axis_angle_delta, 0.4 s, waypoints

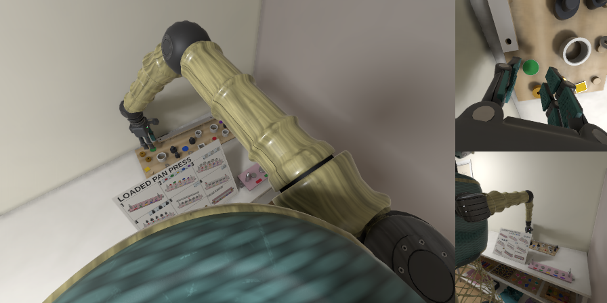R 836 147 74, 0 0 -100, -97 24 0, 44. Base. Head -20 54. Camera 118 -25 846, 55 -20 -81, -34 -94 0

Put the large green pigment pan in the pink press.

position: 0.0 0.0 -0.1; rotation: -0.02 0.00 -1.00 26.0
base: 0.0 0.0 0.0
head: -0.1 0.0
